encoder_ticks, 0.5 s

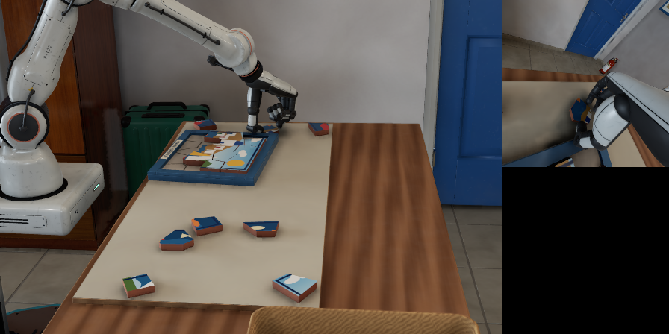R joints -22 20 102 25 32 -59, 635 314 25, 0 0 -100, 67 74 0, 31, tips 22 30 158, 23 104 160, 9 62 105, -14 57 94, -30 55 85. Torso joints 385. Base. Camera 846 -1635 697, -13 92 -37, 99 12 -3
1793,2275,3207,2337,2408,1372,31,22,30,158,23,104,160,9,62,105,-14,57,94,-30,55,85,385,0,0,2048

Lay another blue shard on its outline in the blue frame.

1794,2275,3211,2345,2404,1364,24,24,35,155,24,99,157,9,62,105,-14,57,93,-30,55,85,385,0,0,2048
